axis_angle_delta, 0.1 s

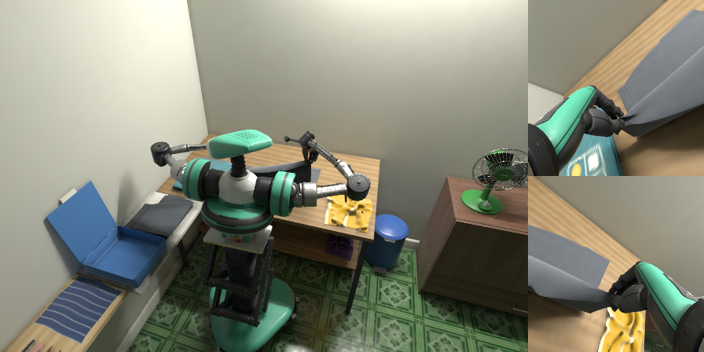R 420 -241 279, -1 0 -100, 100 -9 -1, 0, tips 15 40 124, 20 52 126, 4 51 125, -12 47 122, -28 49 110. L 451 171 159, -1 0 -100, -100 7 1, 1, tips 16 -37 125, 22 -53 126, 5 -54 126, -13 -47 122, -28 -49 109. Base. Camera -940 -427 1238, 75 24 -61, 28 -96 -3

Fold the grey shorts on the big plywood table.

right position: 0.5 -0.1 0.0; rotation: 0.48 0.87 -0.02 0.3; thumb: 0.6 3.5 -1.8; index: -0.1 -2.1 -1.0; middle: 0.1 -0.9 -0.5; ring: 0.0 0.0 0.0; little: 0.0 0.1 0.0
left position: 0.3 -0.1 0.0; rotation: 0.49 0.87 -0.05 0.3; gripper: 0.0; thumb: 0.4 -3.9 -2.1; index: -0.4 2.3 -1.1; middle: 0.0 1.1 -0.6; ring: 0.0 0.1 0.0; little: 0.0 0.0 0.0
base: 0.0 0.0 0.0
